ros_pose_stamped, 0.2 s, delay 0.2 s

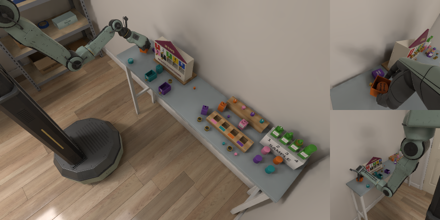R 719 -49 63, 33 16 -93, 43 -90 0, 27, tips 20 24 149, 20 87 150, 8 54 76, -14 52 68. Base. Camera 31 -1012 1008, 37 41 -83, 72 -69 -2
pose: {position: {x: 0.7193, y: -0.0487, z: 0.0634}, orientation: {x: -0.957, y: -0.218, z: -0.184, w: 0.043}}
gripper: {position: 0.0274}
thumb: {thumb_x: 0.0196, thumb_y: 0.0240, thumb_z: 0.1487}
index: {index_x: 0.0200, index_y: 0.0871, index_z: 0.1500}
middle: {middle_x: 0.0078, middle_y: 0.0538, middle_z: 0.0761}
ring: {ring_x: -0.0136, ring_y: 0.0520, ring_z: 0.0678}
base: {forward: 0.0000, left: 0.0000, turn_left: 0.000}

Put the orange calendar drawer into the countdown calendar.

pose: {position: {x: 0.6968, y: -0.0647, z: 0.0632}, orientation: {x: -0.914, y: -0.359, z: -0.176, w: 0.072}}
gripper: {position: 0.0119}
thumb: {thumb_x: 0.0207, thumb_y: 0.0395, thumb_z: 0.1464}
index: {index_x: 0.0220, index_y: 0.0712, index_z: 0.1470}
middle: {middle_x: 0.0078, middle_y: 0.0531, middle_z: 0.0767}
ring: {ring_x: -0.0136, ring_y: 0.0513, ring_z: 0.0680}
